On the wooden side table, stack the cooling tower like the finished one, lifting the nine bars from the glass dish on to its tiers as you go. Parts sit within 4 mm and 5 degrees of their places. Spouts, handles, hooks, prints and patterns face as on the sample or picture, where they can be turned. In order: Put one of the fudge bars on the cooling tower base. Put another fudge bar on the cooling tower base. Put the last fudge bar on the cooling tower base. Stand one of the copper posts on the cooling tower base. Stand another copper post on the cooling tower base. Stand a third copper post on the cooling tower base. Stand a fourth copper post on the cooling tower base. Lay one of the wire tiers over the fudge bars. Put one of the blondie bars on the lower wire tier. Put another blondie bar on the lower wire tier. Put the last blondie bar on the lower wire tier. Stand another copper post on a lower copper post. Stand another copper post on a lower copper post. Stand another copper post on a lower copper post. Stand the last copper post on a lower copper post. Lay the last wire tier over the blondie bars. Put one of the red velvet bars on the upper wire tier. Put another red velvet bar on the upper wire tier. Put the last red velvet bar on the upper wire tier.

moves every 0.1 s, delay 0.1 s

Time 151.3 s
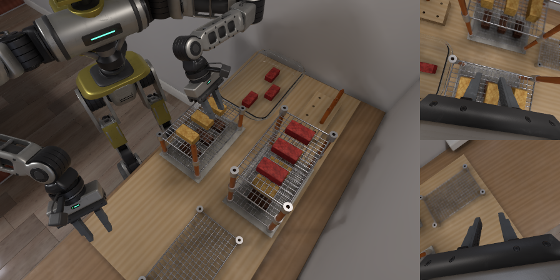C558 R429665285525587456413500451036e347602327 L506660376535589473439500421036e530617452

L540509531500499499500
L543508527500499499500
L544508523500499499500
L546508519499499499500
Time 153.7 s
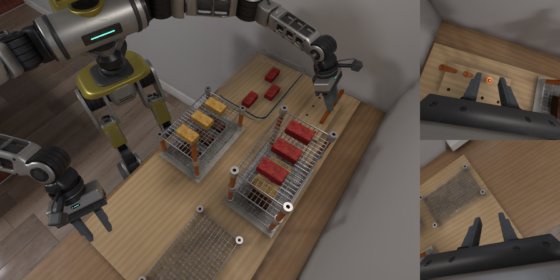C558 R429665284525587456413500451036e347602327 L603676392541587472443500418036e530624459

L502518498
L502527496
L503530496
L503527497
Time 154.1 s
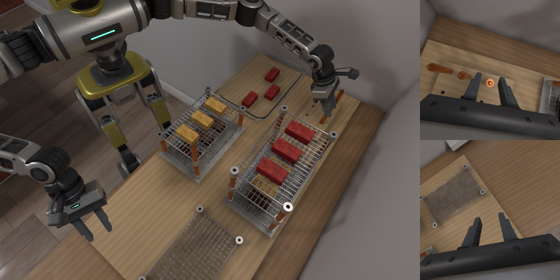C558 R429665284525587456413500451036e347602327 L604687391541587472443500418036e530629456

L503522498
L502518498
L502513499
L501507500
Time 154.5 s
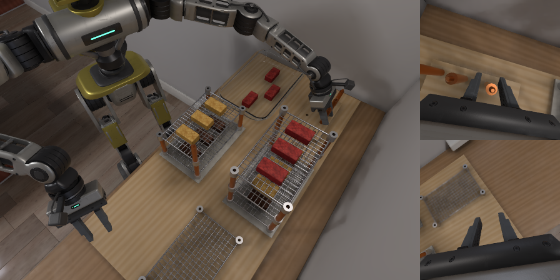C558 R429665284525587456413500451036e347602327 L605695390541587472443500418036e529632451

hold
hold
L500500500500500500464
hold
hold
